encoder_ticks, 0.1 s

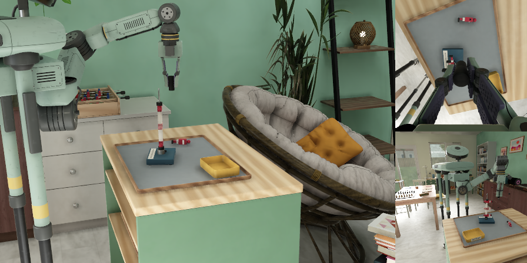R joints -62 116 69 96 60 106 -99, 672 57 276, -1 0 -100, 82 -57 -1, 20. Torso joints 618. Base. Camera -270 -1560 615, 52 81 -27, 83 -55 -2
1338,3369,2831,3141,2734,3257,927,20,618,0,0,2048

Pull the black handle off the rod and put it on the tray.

1334,3328,2878,3175,2784,3208,933,0,618,0,0,2048
